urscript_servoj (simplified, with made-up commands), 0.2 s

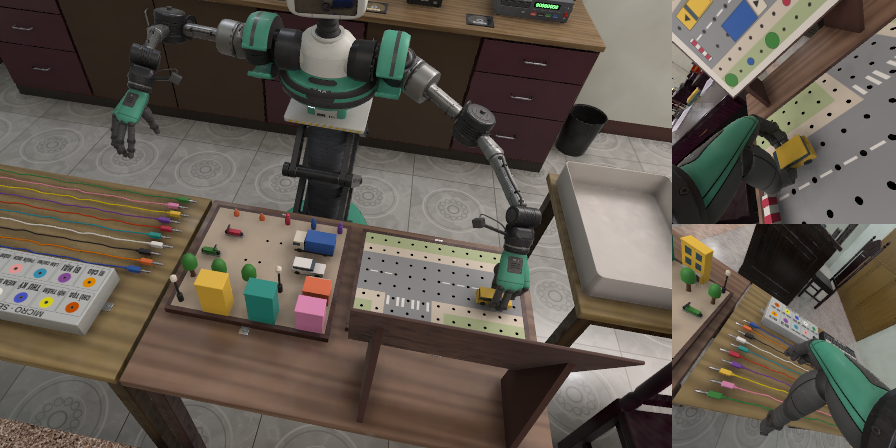R joints 85 98 -65 119 77 -68 35, 460 -422 1024, 1 0 -100, 98 -17 1, 96, tips 15 -12 123, 21 106 124, 4 106 125, -13 107 122, -28 104 102. L joints 70 61 -59 45 89 -50 -22, 612 580 850, 0 0 -100, -100 -3 0, 30, tips 14 -24 124, 23 -69 125, 6 -69 126, -10 -43 56, -22 -42 51. Torso joints 227. Base. Camera 1331 264 1790, -67 -10 -73, -21 98 5
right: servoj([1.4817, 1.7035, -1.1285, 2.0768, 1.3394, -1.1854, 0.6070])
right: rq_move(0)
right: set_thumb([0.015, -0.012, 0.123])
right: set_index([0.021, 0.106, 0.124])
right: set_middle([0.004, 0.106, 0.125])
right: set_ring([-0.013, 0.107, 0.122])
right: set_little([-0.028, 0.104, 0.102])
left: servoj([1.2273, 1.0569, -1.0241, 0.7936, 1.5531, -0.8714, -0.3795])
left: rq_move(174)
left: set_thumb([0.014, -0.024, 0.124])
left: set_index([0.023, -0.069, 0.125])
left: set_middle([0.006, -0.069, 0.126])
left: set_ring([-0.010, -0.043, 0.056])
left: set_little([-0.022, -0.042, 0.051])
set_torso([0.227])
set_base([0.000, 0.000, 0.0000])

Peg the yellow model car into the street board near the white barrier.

right: servoj([1.4816, 1.7024, -1.1283, 2.0763, 1.3387, -1.1862, 0.6072])
left: servoj([1.2179, 1.0450, -1.0206, 0.7754, 1.5581, -0.8611, -0.3927])
left: rq_move(214)
left: set_thumb([0.015, -0.040, 0.120])
left: set_index([0.023, -0.062, 0.123])
left: set_middle([0.006, -0.060, 0.123])
left: set_ring([-0.010, -0.044, 0.055])
left: set_little([-0.021, -0.041, 0.051])
